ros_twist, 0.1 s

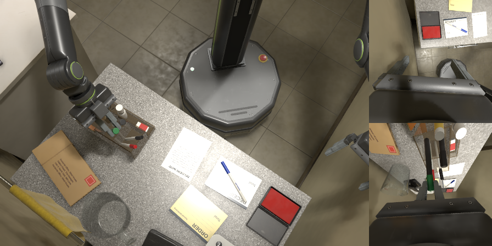R 414 -510 178, 46 34 -82, -64 77 -4, 16. L 630 71 218, 10 -38 -92, -82 -56 14, 110. Camera 723 -367 1106, -30 5 -95, 17 99 0

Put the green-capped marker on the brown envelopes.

right_twist: {linear: {x: 0.038, y: 0.029, z: 0.200}, angular: {x: -0.18, y: 0.06, z: 0.17}}
right_gripper: {position: 0.010}
left_twist: {linear: {x: 0.000, y: 0.000, z: 0.000}, angular: {x: 0.00, y: 0.00, z: 0.00}}
left_gripper: {position: 0.110}
